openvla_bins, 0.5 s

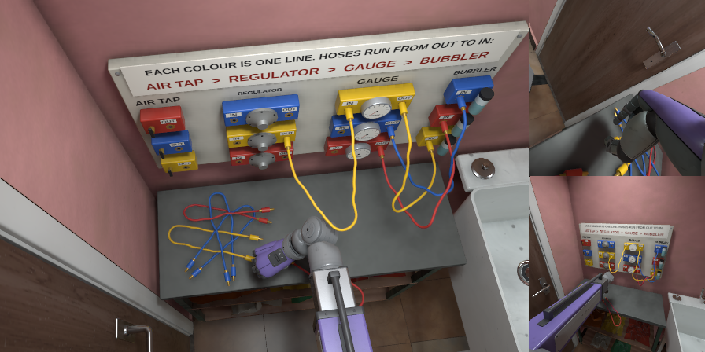R 6 240 1215, -16 23 96, -85 46 -25, 9, tips 15 27 122, 15 67 122, 7 36 87, -9 31 78, -18 32 70. Base. Camera 1277, 0 -40 -92

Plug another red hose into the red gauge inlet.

169 110 144 151 88 72 25 128 128 128 128 128 128 128 128 128 128 128 128 128 128 128 128 128 128
